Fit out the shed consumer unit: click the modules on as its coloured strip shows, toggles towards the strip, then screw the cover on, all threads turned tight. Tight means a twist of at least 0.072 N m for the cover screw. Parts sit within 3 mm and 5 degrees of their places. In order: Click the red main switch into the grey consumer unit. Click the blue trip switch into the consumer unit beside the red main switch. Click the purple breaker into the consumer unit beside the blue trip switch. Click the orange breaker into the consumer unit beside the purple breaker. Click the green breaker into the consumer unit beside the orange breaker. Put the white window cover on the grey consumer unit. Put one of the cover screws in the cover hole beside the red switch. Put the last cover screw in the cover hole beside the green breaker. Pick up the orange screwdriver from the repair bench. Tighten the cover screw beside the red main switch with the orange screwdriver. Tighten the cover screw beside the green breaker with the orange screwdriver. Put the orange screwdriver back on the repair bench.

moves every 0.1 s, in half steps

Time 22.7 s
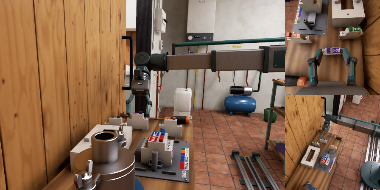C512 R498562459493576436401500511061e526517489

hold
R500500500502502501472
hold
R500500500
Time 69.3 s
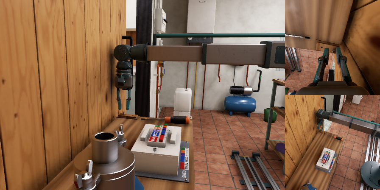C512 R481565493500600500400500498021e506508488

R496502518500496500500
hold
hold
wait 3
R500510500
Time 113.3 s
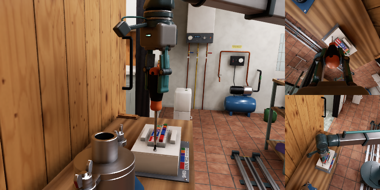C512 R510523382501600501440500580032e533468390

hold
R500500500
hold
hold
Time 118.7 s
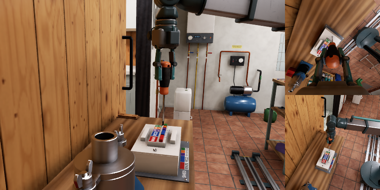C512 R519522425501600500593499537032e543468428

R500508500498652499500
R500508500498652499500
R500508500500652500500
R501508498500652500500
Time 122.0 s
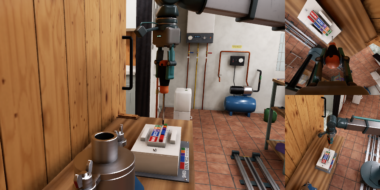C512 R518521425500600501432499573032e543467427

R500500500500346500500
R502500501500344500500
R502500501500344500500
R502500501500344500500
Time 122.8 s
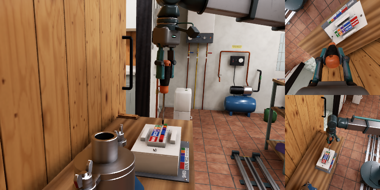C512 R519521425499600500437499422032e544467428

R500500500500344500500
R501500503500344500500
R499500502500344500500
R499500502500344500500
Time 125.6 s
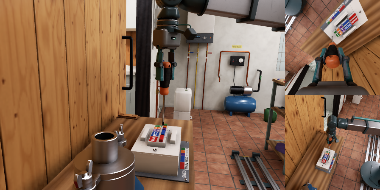C512 R519522425499600500416499446032e544468428

R498508499500658500500
R498508499500658500500
R498508499500658500500
R498508499500660500500
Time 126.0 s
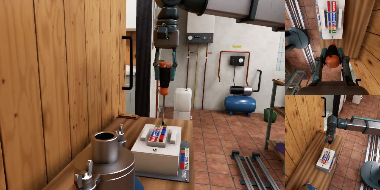C512 R519522425500600501404499528032e543468428

R498508499500660500500
R498508499501652498500
R498508499500610500500
R500508500500564500500
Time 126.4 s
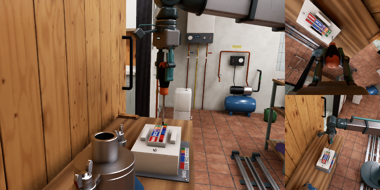C512 R518522425501600501454499589032e543468427

hold
hold
hold
hold
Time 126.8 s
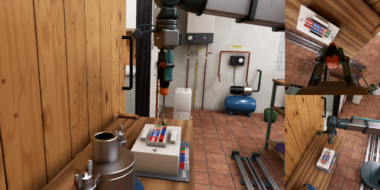C512 R519522425500600501464499593032e543468427

R498498499500504500500
R498492499500498500500
R500490500500456500500
R500490500500406500500
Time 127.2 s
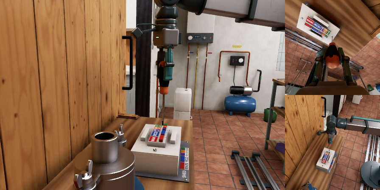C512 R518522425500600501455499589032e543467427

R503494499500366500500
R501498498500350500500
R501498498500346500500
R502498501500344500500
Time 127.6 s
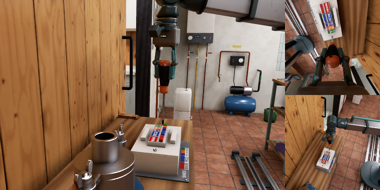C512 R519521425500600501404499529032e543467427

R502500501500344500500
R502500501500344500500
R500500500500344500500
R500500500500344500500
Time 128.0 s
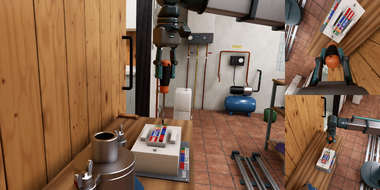C512 R519521425499600500416499446032e544467428

R499500502500344500500
R501500503500344500500
R501500503500344500500
R500500500500344500500
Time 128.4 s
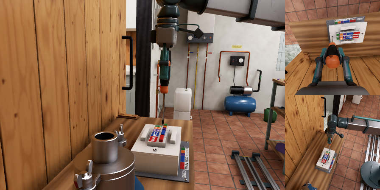C512 R519521425499600499486499401032e544467428

R500500500500344500500
R499500502500344500500
R499500502500344500500
R499500502500344500500
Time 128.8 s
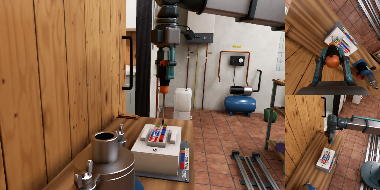C512 R519521425500600499565499424032e544467429

R500500500500344500500
R500500500500344500500
R498500499500344500500
R498502499500352500500
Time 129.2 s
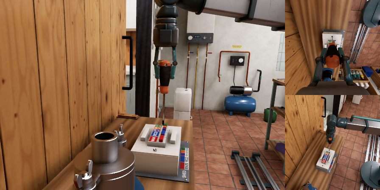C512 R519521425501600499600499500032e543467429

R498508499500392500500
R500514500500446500500
R500514500500522500500
R502508501500586500500
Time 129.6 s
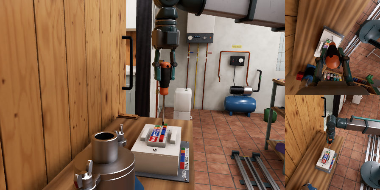C512 R518522425501600500597499525032e542468428

R502508501500628500500
R500508500500648500500
R500508500500656500500
R500508500500658500500
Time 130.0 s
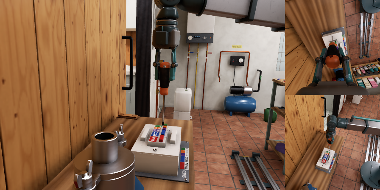C512 R519522425500600499586499450032e543468429

R500508500500658500500
R500508500500658500500
R501508498500660500500
R501508498500660500500
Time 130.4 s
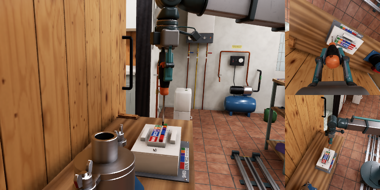C512 R519522425500600499529499404032e544468429

R499508497500660500500
R498508499500658500500
R498508499500658500500
R498508499500658500500
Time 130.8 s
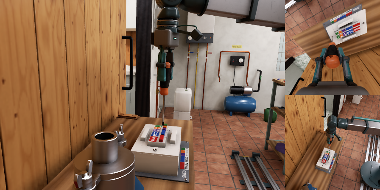C512 R519522425499600500437499422032e544468428

R498508499500658500500
R498508499500658500500
R498508499500658500500
R498508499500660500500
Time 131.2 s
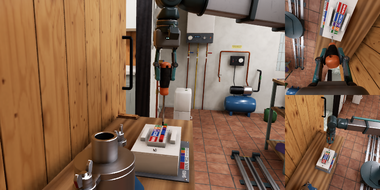C512 R519522425499600501400499496032e544468428

R498508499500660500500
R498508499500658500500
R498508499500658500500
R498508499500650500500
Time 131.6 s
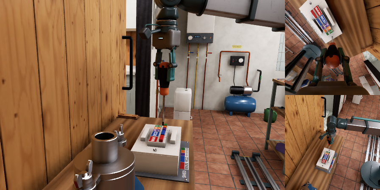C512 R518523425500600501432499573032e543468427

R498508499500612500500
hold
hold
R500506500
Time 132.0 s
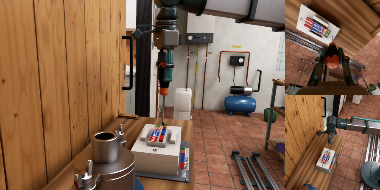C512 R518523425501600501463499593032e543468427

hold
hold
R500498500500504500500
R500492500500498500500
R500490500500456500500
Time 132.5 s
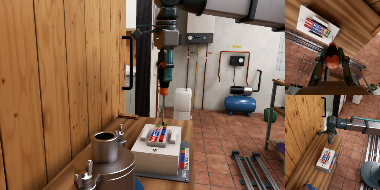C512 R518523425500600501464499593032e543468428

R500490500500406500500
R501494498500368500500
R501498498500350500500
R501498498500346500500
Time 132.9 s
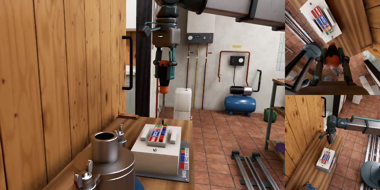C512 R518521425500600501418499558032e543467427

R502500501500344500500
R502500501500344500500
R502500501500344500500
R502500501500344500500
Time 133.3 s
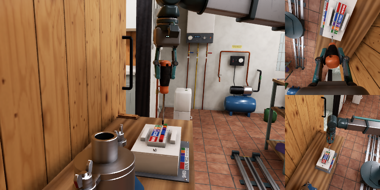C512 R519521425499600501403499476032e544467428

R500500500500344500500
R499500502500344500500
R499500502500344500500
R499500502500344500500
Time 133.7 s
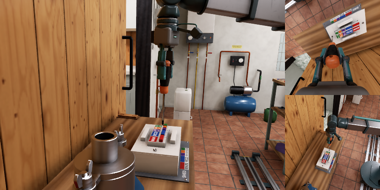C512 R519521425499600500455499411032e544467428

R500500500500344500500
R500500500500344500500
R499500502500344500500
R499500502500344500500
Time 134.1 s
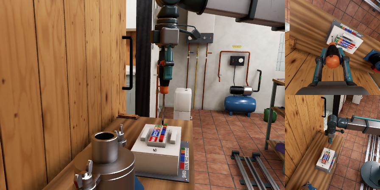C512 R519521425500600499538499408032e544467429

R499500502500344500500
R500500500500344500500
R500500500500344500500
R500500500500344500500
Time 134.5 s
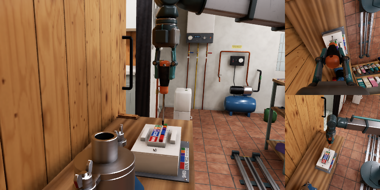C512 R519521425501600499595499469032e543467429

R500502500500352500500
R500508500500392500500
R500514500500446500500
R500512500500522500500
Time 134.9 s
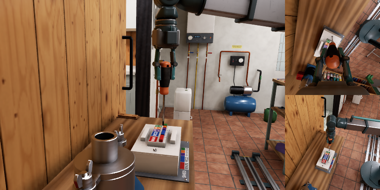C512 R518522425501600500594499533032e543468428

R500508500500586500500
R500506500500628500500
R500508500500648500500
R500508500500656500500
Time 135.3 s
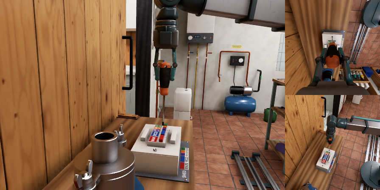C512 R519523425501600499598499479032e543468429

R500508500500658500500
R500508500500658500500
R500508500500658500500
R501508498500660500500
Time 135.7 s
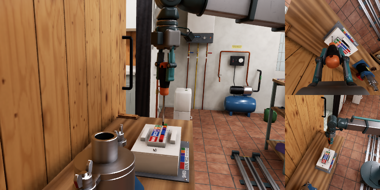C512 R519523425500600499549499413032e544468429

R501508498500660500500
R499508497500660500500
R498506499500658500500
R498508499500658500500
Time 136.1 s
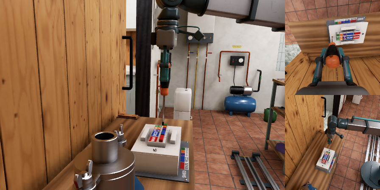C512 R519523425499600500465499406032e544468428

R498508499500658500500
R498508499500658500500
R498506499500658500500
R498506499500658500500
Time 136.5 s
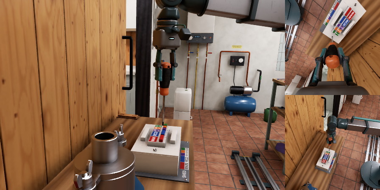C512 R519523425499600500406499465032e544468428

R498508499500660500500
R498508499500660500500
R498508499500658500500
R498508499500658500500
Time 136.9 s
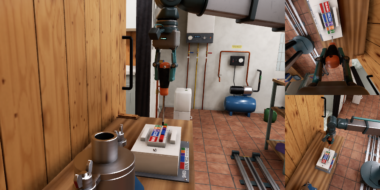C512 R519523425500600501413499548032e543468427

R498508499500650500500
R500508500500612500500
R500508500500566500500
hold
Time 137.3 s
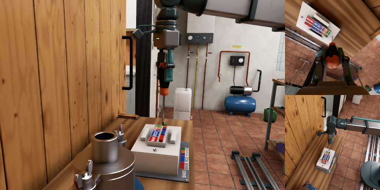C512 R518523425500600501460499592032e543468427

hold
R498500499500500500500
hold
hold
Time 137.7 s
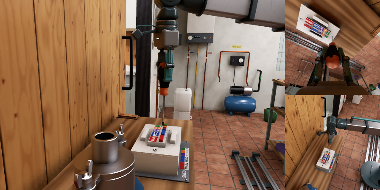C512 R518523425501600501463499593032e543468427

R500500500
hold
hold
R500494500
R500484500499498502500
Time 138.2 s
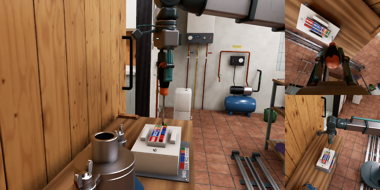C512 R518523425501600501462499593032e543468427

R499468502500482506500
R498456506500462513500
R496468522503434520500
R493492542507408528500
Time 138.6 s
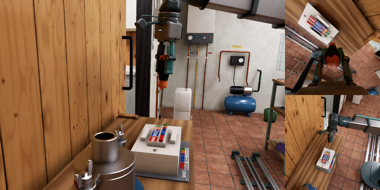C512 R518517426493600501443495582032e546464428

R493532568513392534500
R495562585518382538500
R500580596528380540500
R506582602537380539500
